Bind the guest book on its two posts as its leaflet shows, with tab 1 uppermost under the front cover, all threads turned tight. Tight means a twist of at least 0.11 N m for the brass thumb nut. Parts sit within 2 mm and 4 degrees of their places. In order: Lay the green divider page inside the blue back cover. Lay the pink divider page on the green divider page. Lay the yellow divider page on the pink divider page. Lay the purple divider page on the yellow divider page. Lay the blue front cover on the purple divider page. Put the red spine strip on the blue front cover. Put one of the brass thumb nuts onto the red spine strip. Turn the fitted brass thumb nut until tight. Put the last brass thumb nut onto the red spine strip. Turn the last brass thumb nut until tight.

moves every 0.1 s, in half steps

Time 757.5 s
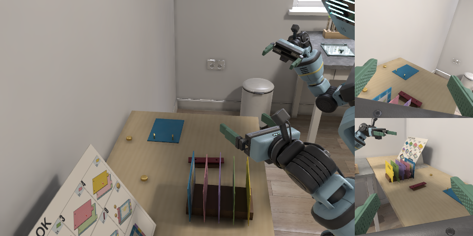C531 R596624557439507421423474558110e671683586 L539609423458506590591504542110e618654351

hold
R500496500e506492508 L500496500
R500484500e518476519 L500484500e491500508
R502468499e525458523 L502470499e483496511
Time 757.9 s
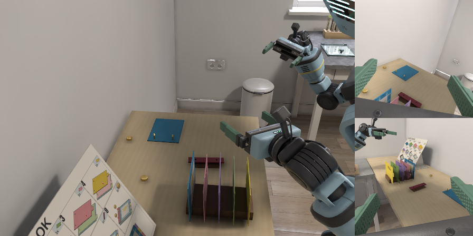C531 R596621557438507421423474558110e673681588 L539606423458506590591504542110e617654352

R502456499501500502500e523446525 L502458499e483484511
R501448502e519438526 L500448500501500502500e481474508
R501448502e515440521 L501448502e482470507
R500454500e513448513 L500456500e487470506
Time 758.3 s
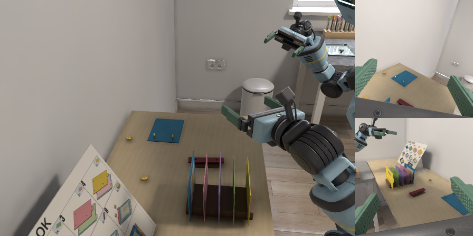C531 R597612557439507421423473558110e677668593 L539597423458505590591504542110e613649354

R500458500e512450508 L502458499e490470506
R500460500e514452507 L500460500e491468505
R500458500e512450505 L500458500e493466504
R500460500e514452504 L500462500e494468505
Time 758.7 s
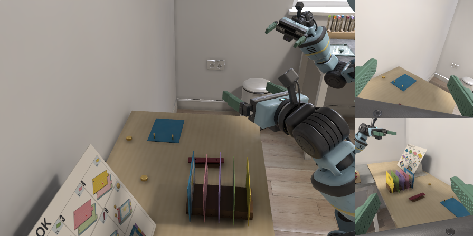C531 R597601556438507422423473558110e680657595 L539586423458505590591504542110e611642355

R502460499e514450504 L500460500e494468505
R500462500e515450503 L500462500e494468505
R498462501e515448503 L500460500e495466507
R498466501e520448502 L498466501e496468508
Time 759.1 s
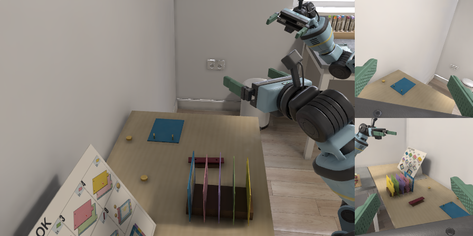C531 R597593556439507421423473558110e682646596 L539577423458505590591504542110e610635356

R498478501e524454498 L498478501499500498500e501474510
R498494501499500498500e520472499 L496494501e498490510
R498504501e511492501 Le497500505
hold
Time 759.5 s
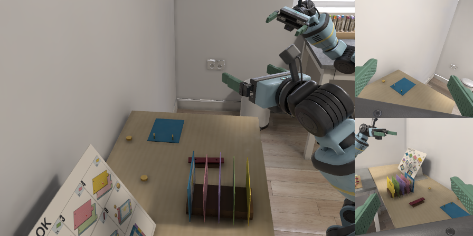C531 R596592557439507421423474558110e686640596 L538576423458506590591504542110e609632358

L503496500500500500500
hold
L500498500
B504501503
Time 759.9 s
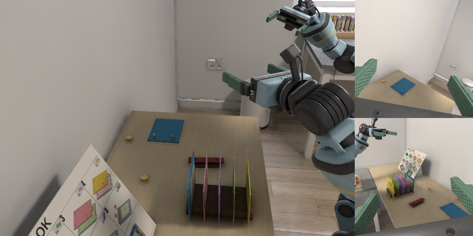C531 R596591557439507421423474558110e686640596 L538576423458506590591504542110e609632358

B513504510
B524508519
B536512527
B546515534
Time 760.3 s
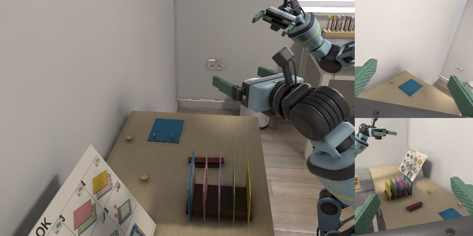C531 R579591554444507418419474553110e670640598 L530576417452506587588504548110e606632357

B553517540
B557519544
B560521547
B561522547
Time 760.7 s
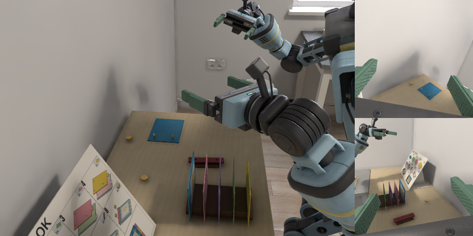C531 R543591544456507411413474541110e628640601 L512576402441506580580504559110e596632353

B560521546
B556519543
B549516538
B541514532
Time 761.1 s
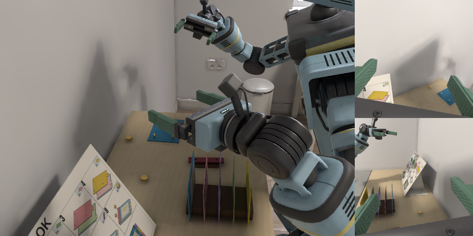C531 R510592531467507406408474530110e587640597 L497576386431507572572504569110e587632347

B531511525
R504498499 B521507516
B510503507
hold
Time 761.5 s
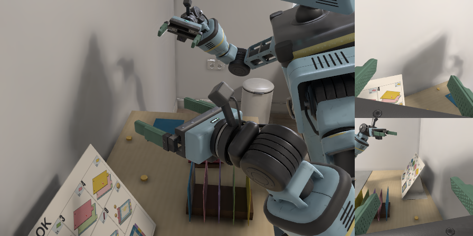C531 R499592525471507405407474526110e570640594 L493576380428507569570503572110e583632345

L507496502
hold
hold
hold
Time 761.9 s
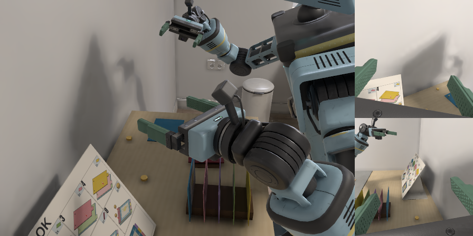C531 R500591525471507405407474526110e570640594 L494576380428506569570504572110e583632345

hold
hold
hold
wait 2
R500504494
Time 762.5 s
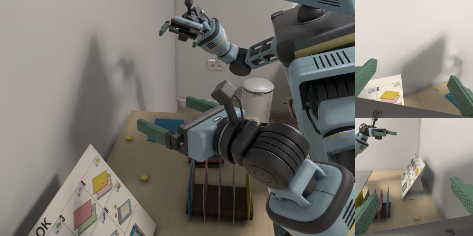C531 R500591525471507405407474526110e570640594 L494576380428506569570504572110e583632345

R501514483500498500500e503504500
R501526467499496498500e506504500
R502538456500496497500e507506499
R506548445500496497500e510510499
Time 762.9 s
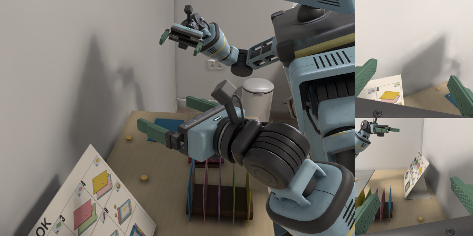C531 R501596519473507404406475524110e571641594 L494576380428506569570504572110e583632345

R513558434497494497500e513512500
R519568426497492497500e514514498
R528578422498492494500e517514499
R538584418496492493500e520516499
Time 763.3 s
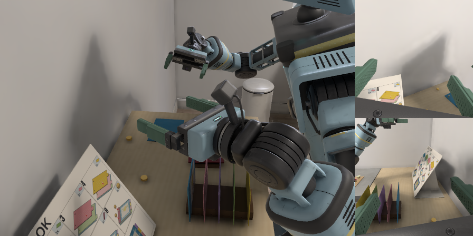C531 R506613501479506402404479519110e574644594 L494576380428506569570504572110e583632345

R548586418496494493500e523516499
R557586421495494491500e523516499
R565584428494494490500e524516501
R570582434494494490500e524516501
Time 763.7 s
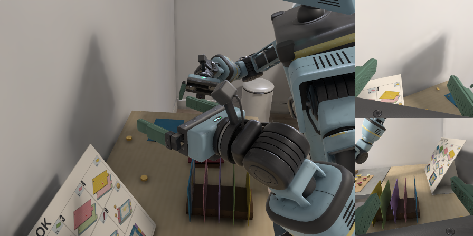C531 R520632485484503401402486516110e579647594 L494576380428506569570504572110e583632345

R575574440494496490500e524514501
R573564450495498488500e523510499
R569556458497498490500e521510500
R563548466497498490500e518508500
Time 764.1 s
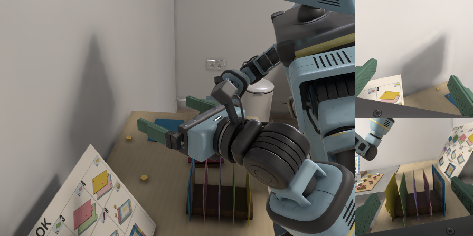C531 R535645474486501401401495514110e584650594 L494576380428506569570504572110e583632345

R553538473497498490500e514506501
R544528481499500493500e511504501
R531518487499500496500e508504501
R516510494
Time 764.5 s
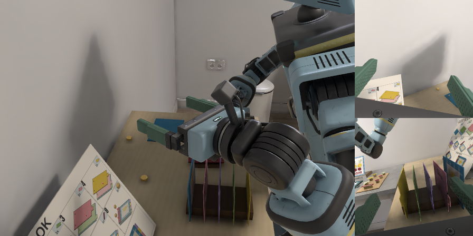C531 R544650471486500401401500514110e587652594 L494576380428506569570504572110e583632345

hold
hold
hold
R500502497500500500460 L500506516499502498500
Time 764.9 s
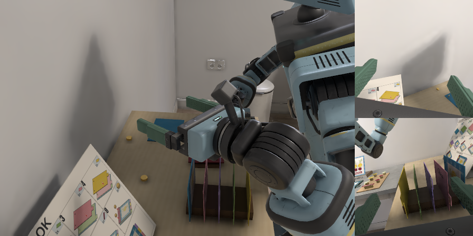C531 R544651471486500401401500514108e587652594 L494576380428506569570504572110e583632345

R498504494500500500460 L500514537496504498500
R498508491500500500460 L499522564492506496500
R498512486500500500460 L498530585489508493500
R499516483502500499460 L500534597488508492500
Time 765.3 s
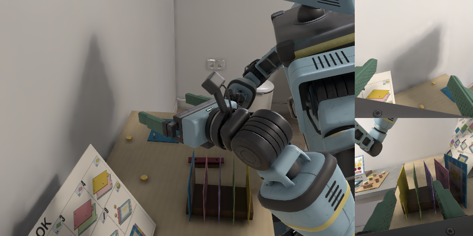C531 R544653468486500401401500514050e587653592 L493582396432514572573505568110e583630344

R497518484502500499469 L501536598486510493500
R497518484 L501538601486510493500
R497516481 L501538598489510493500
R496516483 L503536597489510493500
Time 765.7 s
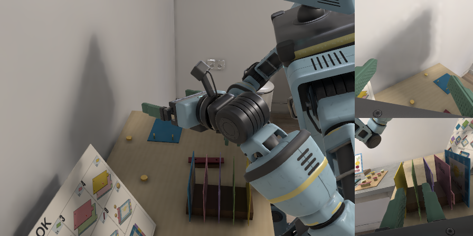C531 R543656464486500401401500514027e586655588 L493590417439524575578507562110e580623341

R497516481 L503536597488510492500
R496516483 L501536598486510493500
R497514481 L501536598486510493500
R497516481 L503536597488510492500
